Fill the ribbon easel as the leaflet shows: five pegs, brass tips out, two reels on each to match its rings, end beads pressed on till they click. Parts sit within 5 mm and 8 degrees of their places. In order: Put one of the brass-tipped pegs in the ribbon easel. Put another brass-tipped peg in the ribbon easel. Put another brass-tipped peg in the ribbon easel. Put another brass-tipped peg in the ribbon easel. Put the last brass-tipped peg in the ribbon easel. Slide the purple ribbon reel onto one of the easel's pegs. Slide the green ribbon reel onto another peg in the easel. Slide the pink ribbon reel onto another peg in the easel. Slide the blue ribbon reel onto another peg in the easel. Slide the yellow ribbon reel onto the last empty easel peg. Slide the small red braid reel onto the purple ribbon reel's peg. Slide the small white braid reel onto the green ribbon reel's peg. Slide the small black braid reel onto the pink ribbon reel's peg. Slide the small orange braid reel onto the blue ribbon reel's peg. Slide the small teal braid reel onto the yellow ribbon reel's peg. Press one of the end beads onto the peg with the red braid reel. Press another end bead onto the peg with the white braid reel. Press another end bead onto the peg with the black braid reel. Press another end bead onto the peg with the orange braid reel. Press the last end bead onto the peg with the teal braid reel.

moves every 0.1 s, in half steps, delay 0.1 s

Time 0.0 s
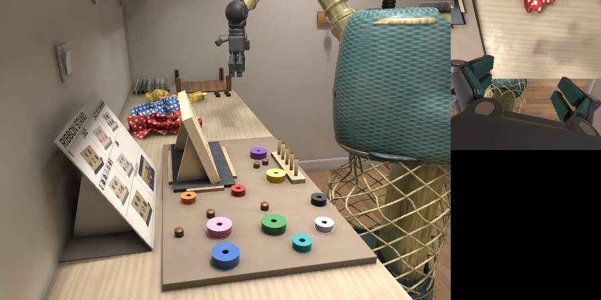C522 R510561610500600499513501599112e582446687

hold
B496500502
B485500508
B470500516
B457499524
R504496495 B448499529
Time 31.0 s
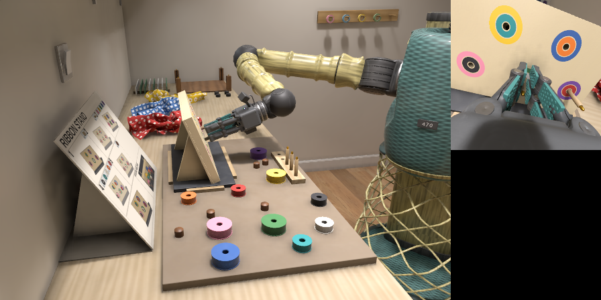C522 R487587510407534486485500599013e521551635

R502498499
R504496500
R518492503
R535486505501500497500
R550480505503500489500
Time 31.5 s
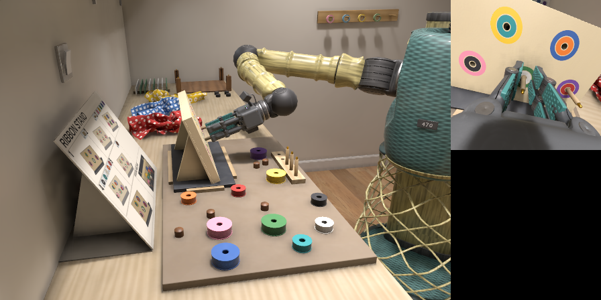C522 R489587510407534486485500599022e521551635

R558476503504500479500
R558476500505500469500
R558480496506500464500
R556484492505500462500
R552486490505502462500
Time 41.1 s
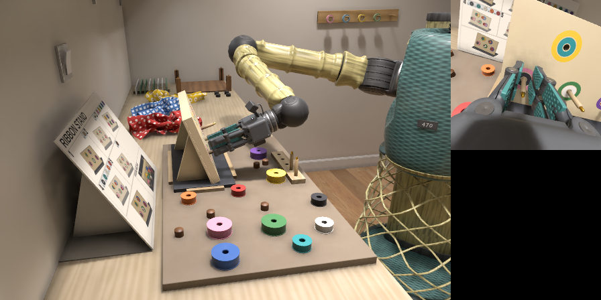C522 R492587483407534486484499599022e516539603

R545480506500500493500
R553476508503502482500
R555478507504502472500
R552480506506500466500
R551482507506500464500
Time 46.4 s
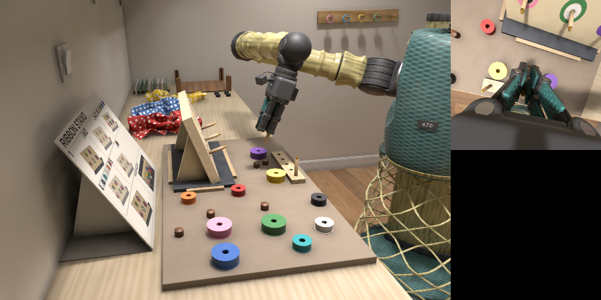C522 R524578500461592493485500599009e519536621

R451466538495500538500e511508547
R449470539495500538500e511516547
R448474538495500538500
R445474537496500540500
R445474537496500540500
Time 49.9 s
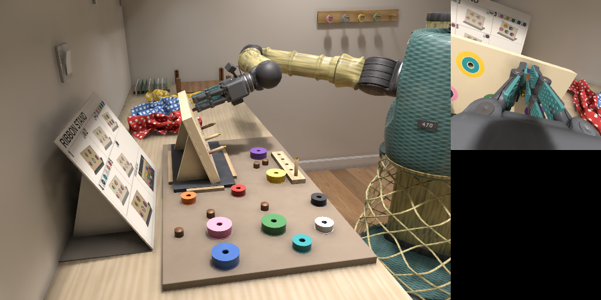C522 R477567522407533485484500599009e528552650

R502500499500500500513
hold
hold
hold
hold
R513494502
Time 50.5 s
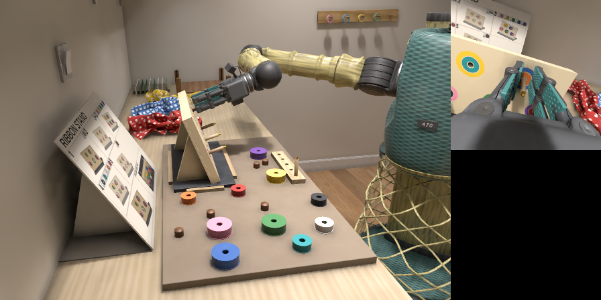C522 R477568522407533485484500599022e528552650

R528488504
R551480504500500493500
R573472506503500482500
R588470499505500474500e494480482
R594476486506502466500
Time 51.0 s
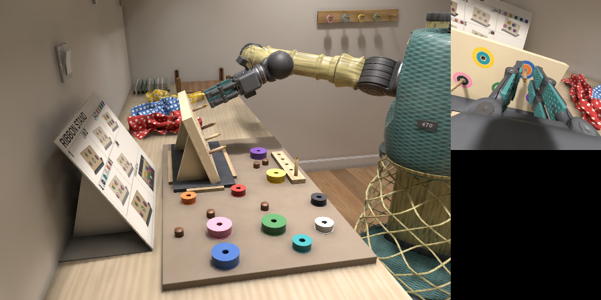C522 R490563523410541486484500599022e529550651

R591488474505502462500
R584496465505500462500
R578504459507500461500
R571510451507502461500
R565514445507502461500e481462428
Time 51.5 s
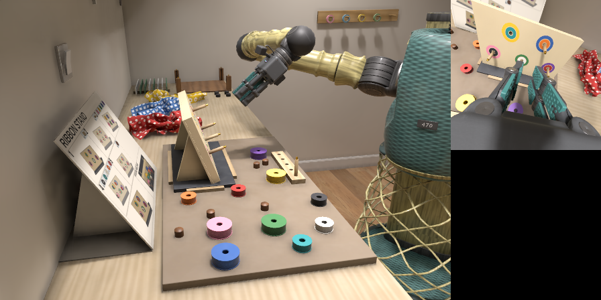C522 R514562514431571489484500599022e524537635

R560520444507500461500e482474430
R556524441507500461500e483478429
R552528439505500462500
R548530437504500460500
R548534437504500460500
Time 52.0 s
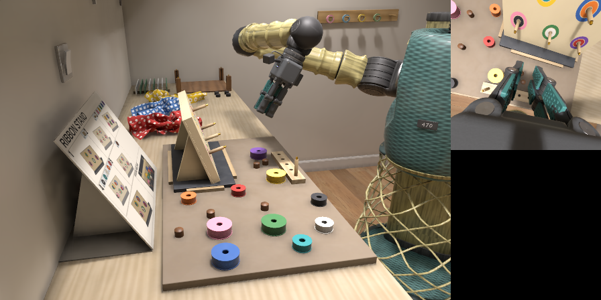C522 R528568500456590494484499599022e520532619

R546540433505500462500e486502429
R545546431505500462500e487510427
R542550433505500465500e488514433
R537550441504500467500e490518441
R527544456502500476500e492522456
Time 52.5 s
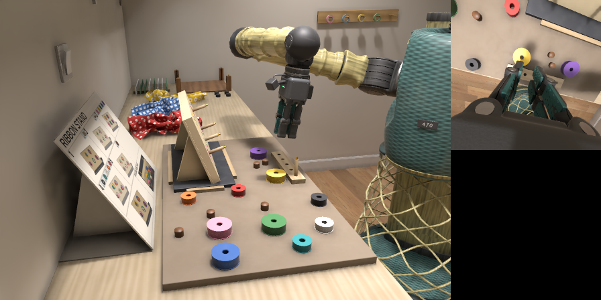C522 R540581481491600499484499599022e516533597

R515536475501500483500e494520478
R507522489499500491500
hold
hold
R500502500
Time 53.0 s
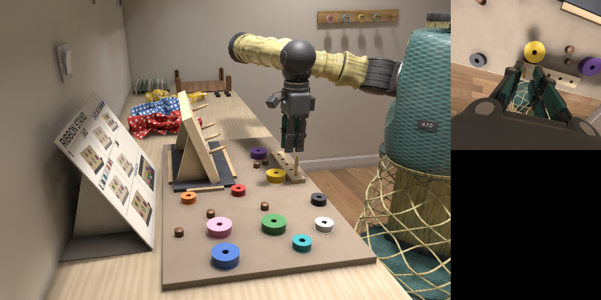C522 R542586478499600500485500599022e516535594

R500516500499500498500
R499532498
R499540498
R500542500
R503542501e496522500
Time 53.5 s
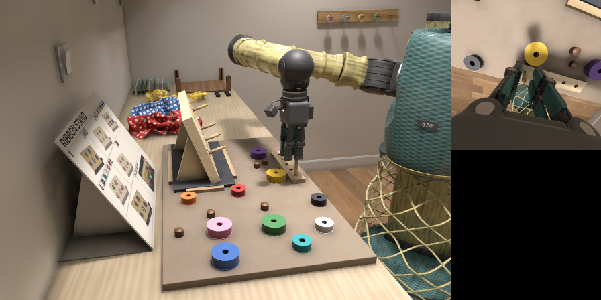C522 R542594477500600500485500599022e515538594

R503540501
R502532499
R500520500
R502510499
hold
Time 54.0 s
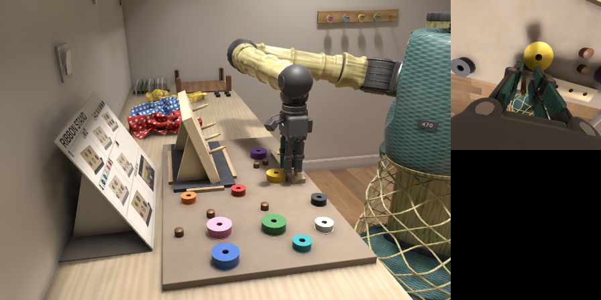C522 R542602478500600500485500599022e514541594

hold
R500498500
hold
hold
R502500499500500500478
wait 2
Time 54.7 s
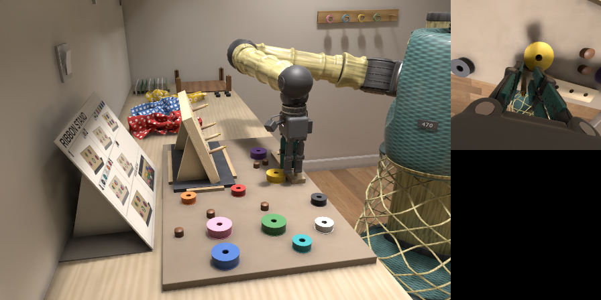C522 R542602477500600500485500599009e514541594

hold
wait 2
R500490500
R500476500
R495458503500500504500e503484505
R485442506498500515500e505478509
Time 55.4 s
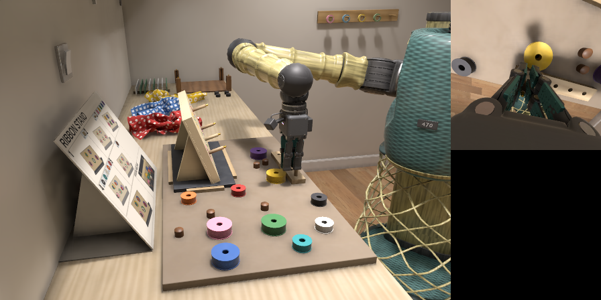C522 R542598478500600499485500599009e515539595

R472434512496500525500e507468517
R458436520496500533500e509468523
R452444521496500537500e508474525
R449452521495500538500e506482526
R449458521495500538500
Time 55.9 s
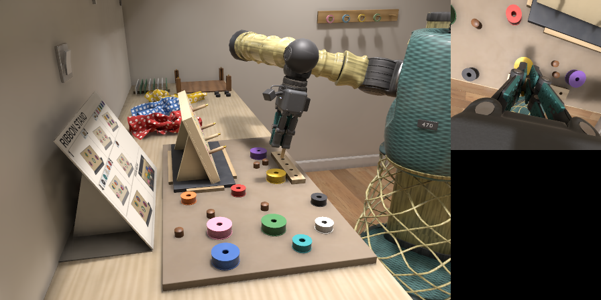C522 R532582482473596495484500599009e517532601

R452462521495500538500
R452464521495500538500
R451468520495500538500
R451470520495500538500
R451472520496500540500e503506524
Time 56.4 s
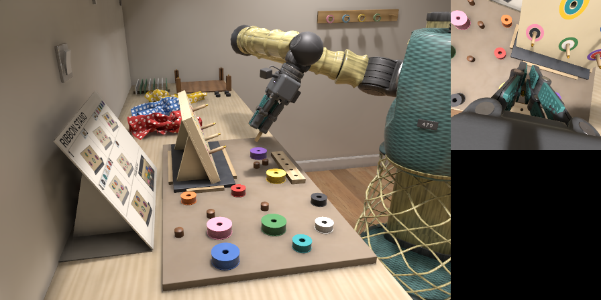C522 R520574487446583491484500599009e518530607

R449474521495500538500
R447478520495500538500
R442478520495500538500
R440478520495500538500
R437480516494500536500
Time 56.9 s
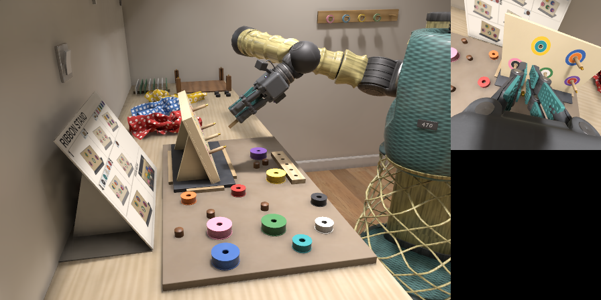C522 R505567493420559488484500599009e519531615

R439488515494500534500
R448496510496500525500e499524522
R461502505499500517500
R476504503499500510500
R493500500499500505500
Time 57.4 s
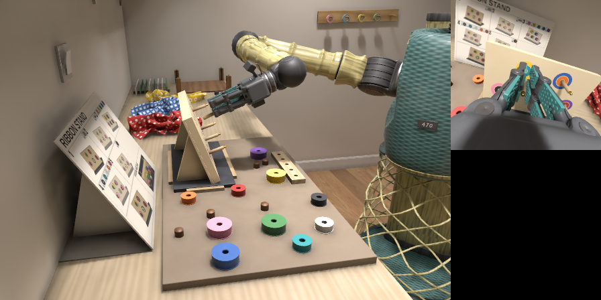C522 R490564496408536486485500599009e519536621

hold
R502500499
hold
hold
hold
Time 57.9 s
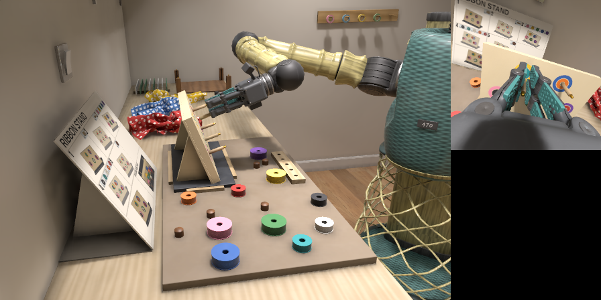C522 R489564496407534486485500599009e520536622

R497500499
R492502498
R491504496
R492506498
R492504498
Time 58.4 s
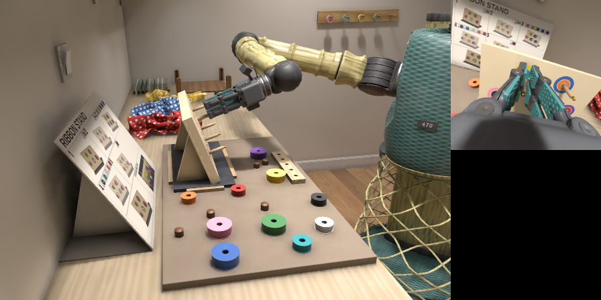C522 R487565496407534486485500599009e519537622

R493502500
R495502499
R497502499
R495502499
R492504498
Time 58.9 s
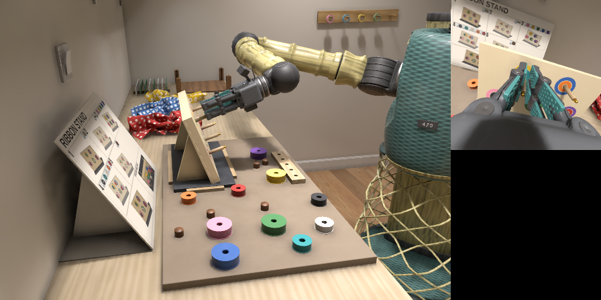C522 R486566496407534486485500599008e519537622

R500500500
hold
hold
hold
hold
hold
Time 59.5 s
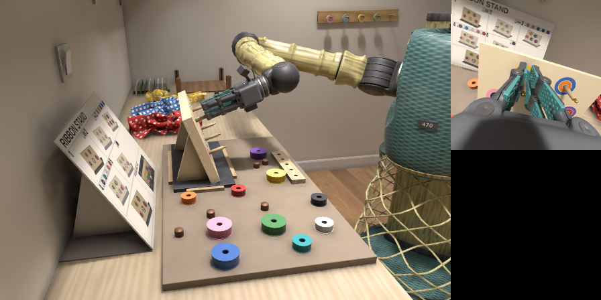C522 R486566496407534486485500599009e519537622

R507498500
R513496502
R517492501
R516492500
hold
R504498500
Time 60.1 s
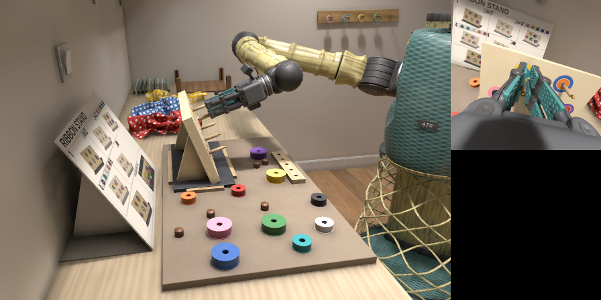C522 R489565496407534486485500599009e520536622

hold
hold
hold
R496500498
R492502498499500503500
R489502497
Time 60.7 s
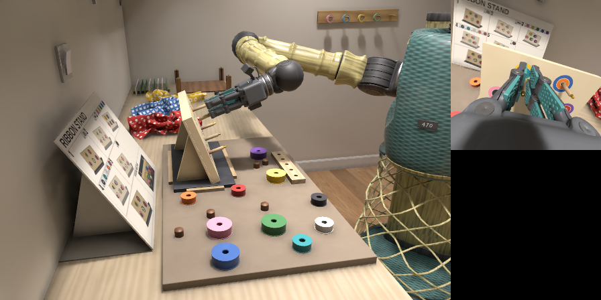C522 R488565496407534486485500599009e519536621

R489504497499498503500
R492502498
R495502499
R496500498
R497500499
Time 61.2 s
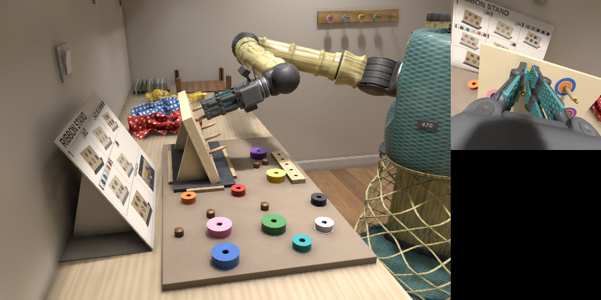C522 R486566495407532485484500599009e519537622

R495502499
R492504498
R492504498
R492502498
R492502498
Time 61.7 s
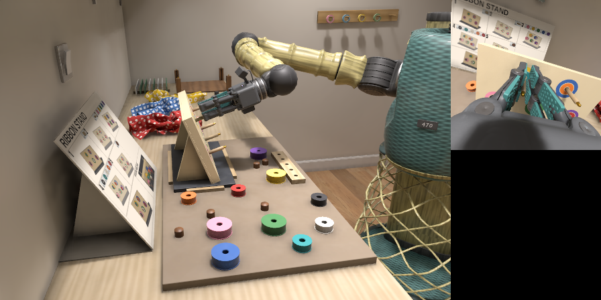C522 R483566495407532485484500599009e519537622

R491504496
R489504497
hold
R497502499
R500500500
